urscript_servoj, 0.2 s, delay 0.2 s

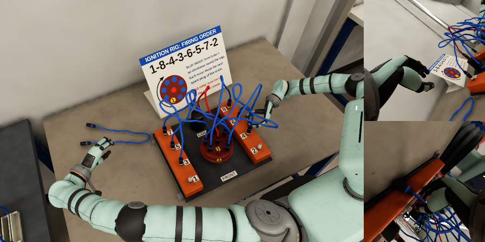R joints 75 49 -97 72 -24 76 -52, 490 -71 71, 31 92 -24, -94 28 -18, 22, tips 13 22 104, 20 57 105, 5 57 106. L joints 81 85 -120 49 -105 -101 -88, 524 513 240, 49 -57 -66, -40 52 -75, 22, tips 13 -22 105, 20 -57 105, 5 -57 105. Torso joints 258. Base. Camera 4 460 1052, 52 -22 -83, -43 -90 -3
servoj([1.3039, 0.8471, -1.6931, 1.2548, -0.4156, 1.3187, -0.8995]) # right
rq_move(184) # right
set_thumb([0.013, 0.022, 0.104]) # right
set_index([0.020, 0.057, 0.105]) # right
set_middle([0.005, 0.057, 0.106]) # right
servoj([1.4122, 1.4916, -2.0979, 0.8539, -1.8256, -1.7556, -1.5338]) # left
rq_move(185) # left
set_thumb([0.013, -0.022, 0.105]) # left
set_index([0.020, -0.057, 0.105]) # left
set_middle([0.005, -0.057, 0.105]) # left
set_torso([0.258])
set_base([0.000, 0.000, 0.0000])

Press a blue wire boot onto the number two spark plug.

rq_move(208) # right
set_thumb([0.013, 0.025, 0.104]) # right
set_index([0.020, 0.056, 0.105]) # right
set_middle([0.005, 0.054, 0.105]) # right
set_index([0.020, -0.057, 0.106]) # left
set_base([0.000, 0.000, -0.0001])
